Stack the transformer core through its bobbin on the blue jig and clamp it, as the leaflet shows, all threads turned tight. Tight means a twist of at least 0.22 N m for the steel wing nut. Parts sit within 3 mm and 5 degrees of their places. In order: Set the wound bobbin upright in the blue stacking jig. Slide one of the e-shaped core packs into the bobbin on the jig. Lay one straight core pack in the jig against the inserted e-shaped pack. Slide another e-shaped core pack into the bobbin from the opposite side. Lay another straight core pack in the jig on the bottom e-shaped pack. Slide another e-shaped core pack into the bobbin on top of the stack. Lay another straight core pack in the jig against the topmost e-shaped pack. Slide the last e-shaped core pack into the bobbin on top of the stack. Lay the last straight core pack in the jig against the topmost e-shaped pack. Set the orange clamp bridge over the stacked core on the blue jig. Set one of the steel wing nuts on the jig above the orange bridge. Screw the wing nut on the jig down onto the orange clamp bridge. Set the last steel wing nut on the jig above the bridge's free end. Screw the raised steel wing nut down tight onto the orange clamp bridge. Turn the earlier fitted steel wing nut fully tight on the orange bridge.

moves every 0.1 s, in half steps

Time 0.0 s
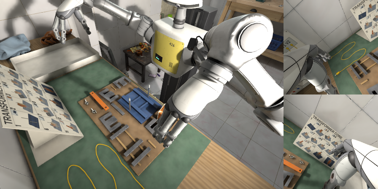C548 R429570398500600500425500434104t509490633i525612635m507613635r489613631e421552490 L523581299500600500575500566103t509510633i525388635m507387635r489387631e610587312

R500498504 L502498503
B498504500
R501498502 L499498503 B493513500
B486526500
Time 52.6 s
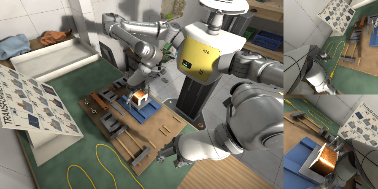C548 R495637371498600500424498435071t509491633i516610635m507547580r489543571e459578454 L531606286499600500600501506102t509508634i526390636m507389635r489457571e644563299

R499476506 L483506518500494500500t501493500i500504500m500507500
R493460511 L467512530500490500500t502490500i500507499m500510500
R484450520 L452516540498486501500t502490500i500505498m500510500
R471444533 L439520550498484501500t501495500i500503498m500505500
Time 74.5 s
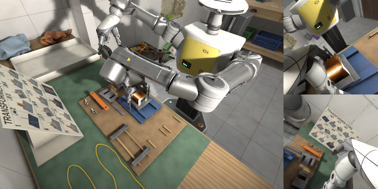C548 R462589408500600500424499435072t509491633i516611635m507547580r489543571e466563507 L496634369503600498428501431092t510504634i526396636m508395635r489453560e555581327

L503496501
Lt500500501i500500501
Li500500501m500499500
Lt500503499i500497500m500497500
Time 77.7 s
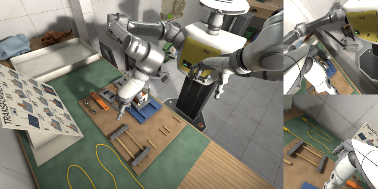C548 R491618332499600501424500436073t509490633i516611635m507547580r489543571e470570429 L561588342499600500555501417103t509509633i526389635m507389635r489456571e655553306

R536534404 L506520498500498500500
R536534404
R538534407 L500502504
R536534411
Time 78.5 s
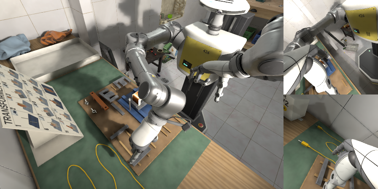C548 R504632298499600501423500436073t509490633i516611635m507547580r489543571e495579398 L561590342499600500555501417103t509509633i526389635m507389635r489456571e656554306

R502518489
hold
hold
hold
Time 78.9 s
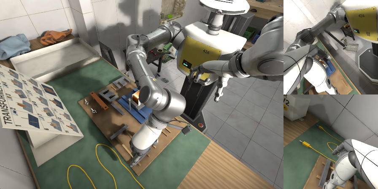C548 R504634297499600500424499436073t509490633i516611635m507547580r489543571e496581397 L561590342499600500555501417103t509509633i526389635m507389635r489456571e656554306

hold
hold
R497498507 L499498506
L497498507
hold
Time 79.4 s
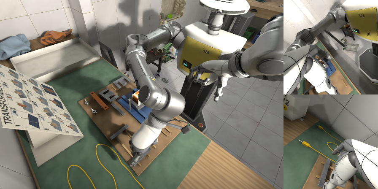C548 R504634297499600500424499435073t509490633i516611635m507547580r489543571e496581397 L560590342499600500555501417103t509509633i526389635m507389635r489456571e656554306

hold
hold
R498510504501500502500
R495522503
R495530503501500502500
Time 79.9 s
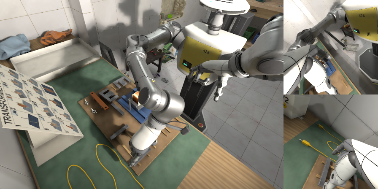C548 R503637297498600500424499436073t509490633i516611635m507547580r489543571e496582397 L561590342499600500555501417103t509509633i526389635m507389635r489456571e656554306

R497530502
R499526503
R500518504
R500508504
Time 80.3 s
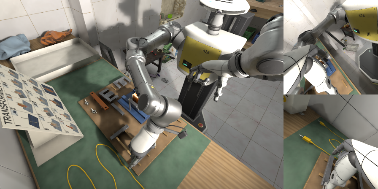C548 R503642297497600501424498435073t509490633i516611635m507547580r489543571e496585397 L560590342499600500555501417103t509509633i526389635m507389635r489456571e656553306

hold
hold
R499500503t501504501i500498501
Rt501507501i500495501
hold
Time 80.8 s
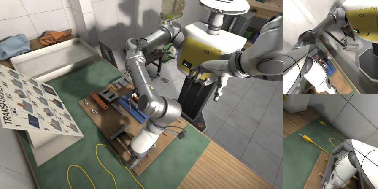C548 R503643297498600501424499435070t509492633i516608635m507547580r489543571e496585397 L561590342499600500555501417103t509509633i526389635m507389635r489456571e656553306

Rt501506500i500495500
Rt500499500i500496500
Rt500503501i500498501
Rt500509502i500494502m500500498r500500498
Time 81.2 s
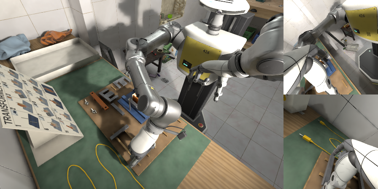C548 R502643297498600501424499435066t509494634i516605636m507547580r489543571e496585397 L560590342499600500555501417103t509509633i526389635m507389635r489456571e656554306

Rt500515502i500489502m500500496r500500497
Rt500515502i500487502r500500497
Rt500514501m500500497r500500497
Rt500513501m500500497r500500497
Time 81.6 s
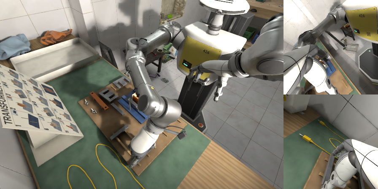C548 R502643297497600501424498435063t510497634i516604636m507547576r489543568e496585397 L561590342499600500555501417103t509509633i526389635m507389635r489456571e656554306

Rt500513501m500500497r500500497
Rt500513502m500500497r500500497
Rt500513502m500500497r500501497
Rt500513502m500500497r500501497
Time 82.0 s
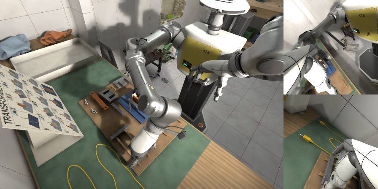C548 R502643297497600500424498435063t510497634i516604636m507547572r489544564e496585397 L561590342499600500555501417103t509509633i526389635m507389635r489456571e656553306

R501488502t500513501m500500497
R500478504t500513501m500501497r500501498
R500466507500506500500t500513501
R500462512500514500500t499513502r500502499
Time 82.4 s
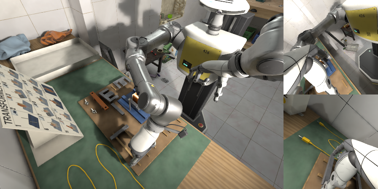C548 R502640297498600501423498437063t510497634i516605636m507548568r489545561e496583397 L560590342499600500555501417103t509509633i526389635m507389635r489456571e656554306

R502464518500522500500t499513502
R502474522498528501500t499513502
R502482525500532500500t499513501
R501486528500536500500t499513501
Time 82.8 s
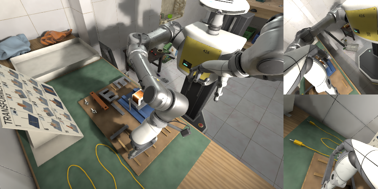C548 R503634301498600500412498452063t510497634i516604636m507548568r489547560e498579396 L561590342499600500555501417103t509509633i526389635m507389635r489456571e656554306

R502488529500538500500t499513501
R505490530500540500500t499513501
R504488528501540502500t499513501
R502488529501540502500t499513502
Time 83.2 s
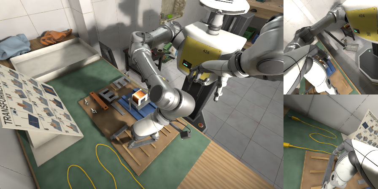C548 R503632307498600500402498479063t510497634i516604636m507548568r489547560e501577395 L560590342499600500555501417103t509509633i526389635m507389635r489456571e656553306

R502488529500538500500t499513502
R502490529500538500500t499513502
R503490531502540499500t499513501e526492486
R503488531503540501500t499513501e534478486
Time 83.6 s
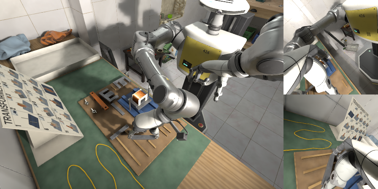C548 R504631312498600500400498507063t510497634i516604636m507548568r489547560e504575393 L560590342499600500555501417103t509509633i526389635m507389635r489456571e656553306

R502486529501540502500t499513501e533474489
R502488529500540500500t499513501e530478491
R503488531500540500500t499513501e528482492
R502488529500538500500t499513501e528482492
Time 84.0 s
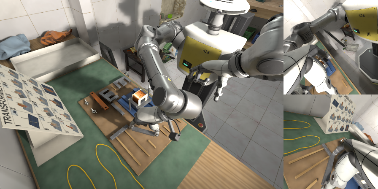C548 R504629318498600501407498536063t510497634i516604636m507548568r489547560e509569392 L561590342499600500555501417103t509509633i526389635m507389635r489456571e656553306

R502488529500538500500t499513502i501488502e525486491
R502488529500540500500t499513502e523490492
R503486531502540499500t499513502e522490493
R500488531502538499500t499513501e519492493
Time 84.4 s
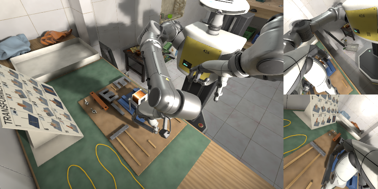C548 R504627324498600501421498561063t510497634i517604636m507548568r489547560e513566392 L561590342499600500555501417103t509509633i526389635m507389635r489456571e656553306

R500488531500538500500t499513501e516492495
R503490531500540500500t499513501e512496497
R502488529500540500500t499513501e511496498
R502488529500540500500t499513501e503502498
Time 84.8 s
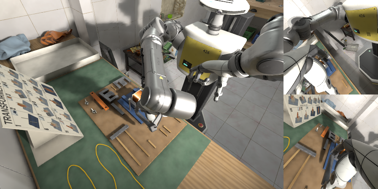C548 R505625329498600501441498581063t510497634i517605636m507548568r489547560e515562392 L560590342499600500555501417103t509509633i526389635m507389635r489456571e656553306

R500488531500538500500t499513501e501496502
R500488531500538500500t499513501e501492502
R501488532500540500500t499513501e501490502
R501488532502540499500t499513502e498494504
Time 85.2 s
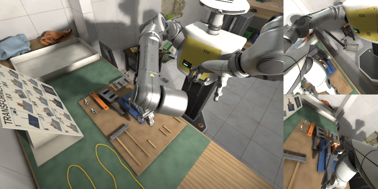C548 R505623335497600501467498594063t510497634i517605636m507548568r489547560e514559393 L560590342499600500555501417103t509509633i526389635m507389635r489456571e656553306

R500488531502538499500t499513502e493494507
R502488529499538498500t499513502e485494510
R503490531500540500500t499513501i499488501e479496516
R501488532500540500500t500513501
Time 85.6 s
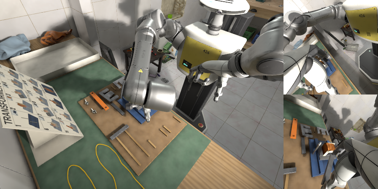C548 R505621340498600502495498600063t510497634i517604636m507548568r489547560e511556396 L561590342499600500555501417103t509509633i526389635m507389635r489456571e656554306

R501488532500538500500t500513501
R500490531499538498500t500513502i500488502
R502490529499540498500t500513501
R502488529500540500500t500513501
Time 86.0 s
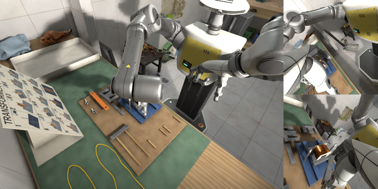C548 R506619346498600502523499597063t510497634i516605636m507548568r489547560e504553402 L560590342499600500555501417103t509509633i526389635m507389635r489456571e656554306

R501488532500538500500t499512501
R501488532500538500500t499512502
R500488531500540500500t499512502e472486530
R502490529499540498500t499513502e474484530
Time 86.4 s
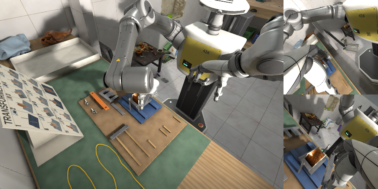C548 R506617352498600502550499587063t510497634i516604636m507548568r489547560e498549409 L560590342499600500555501417103t509509633i526389635m507389635r489456571e656553306

R502492529499538498500t499513501
R500498531500538500500t499513501
R499520529500534500500t499513501
R499544524499528498500t499513502
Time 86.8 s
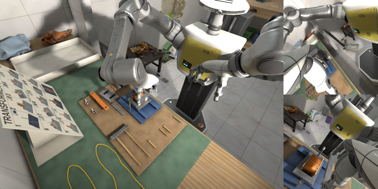C548 R506618357498600503571500570063t510497634i516604636m507548568r489547560e492546417 L561590343499600500555501417103t509509633i526389635m507389635r489456571e656554306

R499556517499516498500t499513502
R496556509t499513502
R499546506500502500500t499513501
R500530504t499513501e496516490
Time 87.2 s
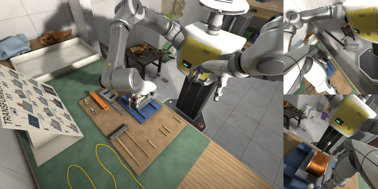C548 R506630359498600503576499564063t510497635i516604636m507548568r489547560e488550417 L560590342499600500555501417103t509509633i526389635m507389635r489456571e656554306

R500514504t499513501e500508493
Rt499513501
Rt499513501
Rt499513502
R499498503t499513502
R499500506t499513502
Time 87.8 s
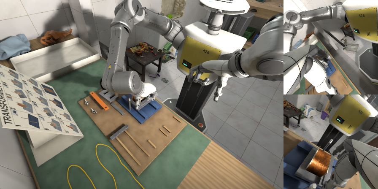C548 R506632359499600503577499564063t510497634i516604636m507548568r489547560e488551417 L560590342499600500555501417103t509509633i526389635m507389635r489456571e656554306

R499504506499498498500t499513501
R499506506t499513501
R498508504t499513501
R497508507t499513501
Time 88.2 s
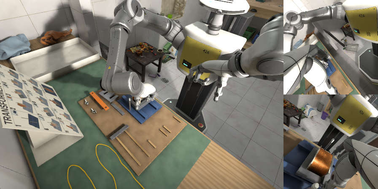C548 R505633360499600503576499565063t510497634i516604636m507548568r489547560e487552417 L560590342499600500555501417103t509509633i526389635m507389635r489456571e656554306

R497508507t499513501
R497506507497500499500t499513501
R499504506t499513502
R499502506t499513502
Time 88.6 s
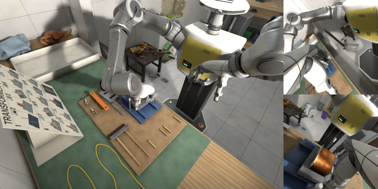C548 R505635360500600502576499565063t510497634i516604636m507548568r489547560e486552418 L561590342499600500555501417103t509509633i526389635m507389635r489456571e656554306

Rt499513502i501488502
Rt499513501
Rt499513501
Rt499510501i501491501
Rt499503501i500497501
R499498503t500499500i500501500
hold
R499498503t500499500
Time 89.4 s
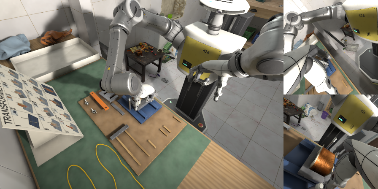C548 R505635360500600502576499565067t509495634i516607636m507548568r489547560e486552418 L560590342499600500555501417103t509509633i526389635m507389635r489456571e656553306

Ri501500500
Rt500498500i500501500
Rt500499500
hold
R501496502i500501500m500499505r500498504
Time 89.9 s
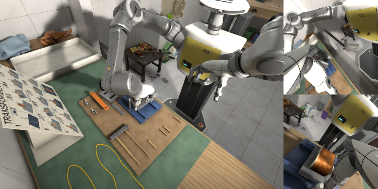C548 R505635360500600502576499565069t509493634i516608636m507548568r489547561e486552418 L560590342499600500555501417103t509509633i526389635m507389635r489456571e656554306

R501488502t500499500r500498505
R503476501
R504468500i500502500m500500504r500499503
R504464500t500499500i500503499m500500505r500499504
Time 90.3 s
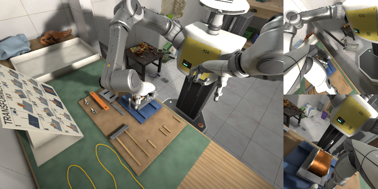C548 R505630360500600502576499565069t509492634i516609635m507547575r489544566e487551418 L561590342499600500555501417103t509509633i526389635m507389635r489456571e656554306

R503468501m500500505r500499504
R503476501t500499500m500500504r500500504
R501488502
hold
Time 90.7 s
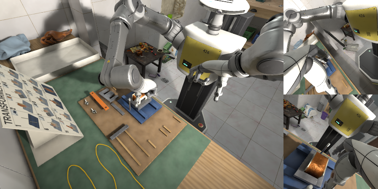C548 R506626359500600502576499565071t509491634i516610635m507547579r489544571e488549419 L561590342499600500555501417103t509509633i526389635m507389635r489456571e656554306

Rm500500501
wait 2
Ri502501500m499500504
Rt500499500i505501500m499505524
Ri507501500m498523544
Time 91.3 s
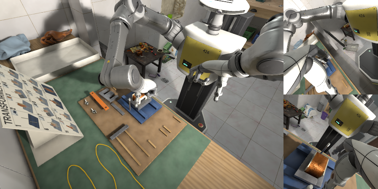C548 R506626359500600502576499565072t509491633i518611635m507547589r489544571e488549419 L561590342499600500555501417103t509509633i526389635m507389635r489456571e656554306

Rt500499500i507501500m499557547
Rm498553530
Rm503540508
Rm502517500
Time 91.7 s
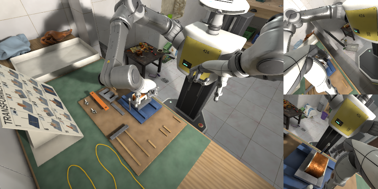C548 R506626359500600502576499565102t509490633i525612635m505605636r489544571e488549419 L561590342499600500555501417103t509509633i526389635m507389635r489456571e656554306

hold
R502494503t501503501i500496501m501498500
R502482503t501507501i500493501m500492500
R499466503m500490500e512486500
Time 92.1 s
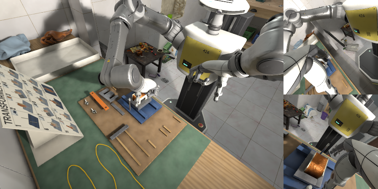C548 R506625359500600502576499565099t509493634i525608636m507608636r489544571e488548419 L560590342499600500555501417103t509509633i526389635m507389635r489456571e656554306

R498446504500502500500i500496500m500496500
R496434505501504502500t500503500i500497500m500497500
R482432509499514503500i500497500
R468442513497524502500t500499500i500501500m500499500
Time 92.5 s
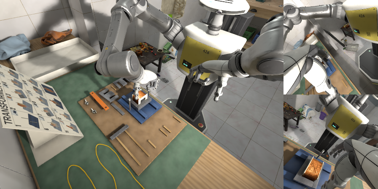C548 R504613360499600501579500561088t510499634i525603636m507602636r489544571e490542422 L561590342499600500555501417103t509509633i526389635m507389635r489456571e656554306

R457470518497532502500t500504500i500499500m500497500r500500499
R452496521497536502500t500499500i501500500m500499500r500500501e457514541
R451512519497536502500i500501500
R451516519496536500500t500503500i500498500m500498500r499500500
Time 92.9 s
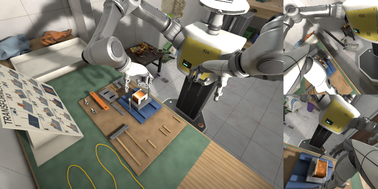C548 R494610363497600499592503540087t510498634i526603636m507601636r489544571e482542432 L560590342499600500555501417103t509509633i526389635m507389635r489456571e656554306

R452516518494536502500t500510501i500495501m500495500r500500497e462516545
R452514518494538502500t500513501i500493501m500494500e460522549
R452514521494538502500t500497499i500501499m500503500r500500501e463522547
R451516519494536502500i500503499
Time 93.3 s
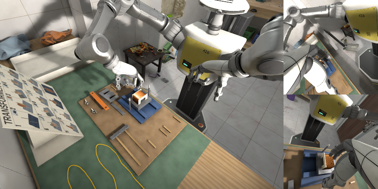C548 R484614366496600497599505514073t511508635i525598636m507597636r489544569e475545443 L561590342499600500555501417103t509509633i526389635m507389635r489456571e656554306

R451516519494536502500t499493499
R452514518496536500500
R453514520494536502500
R453516520494536502500e472526549
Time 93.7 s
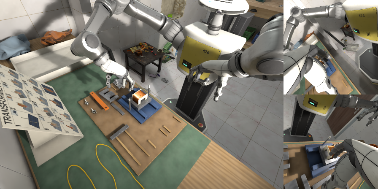C548 R474617370494600495599505487085t510501634i526601636m507601636r489544571e470547453 L560590342499600500555501417103t509509633i526389635m507389635r489456571e656554306

R451516519493536500500e473528550
R450514518493536500500
R452514518493536500500
R455516519493536500500
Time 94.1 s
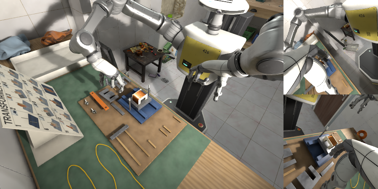C548 R463621373492599492592504461085t510501634i526601636m507601636r489544571e466551463 L560590343499600500555501417103t509509633i526389635m507389635r489456571e656554306

R455520519493536500500
R457526518493532500500
R466538514494524499500
R478546509496518500500
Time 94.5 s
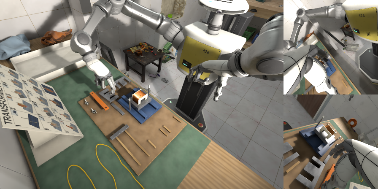C548 R454627376491599490581501441085t510501634i526601636m507601636r489544571e464554471 L560590343499600500555501417103t509509633i526389635m507389635r489456571e656554306

R490544504
R498530501
R501516502
R502504503500500500500
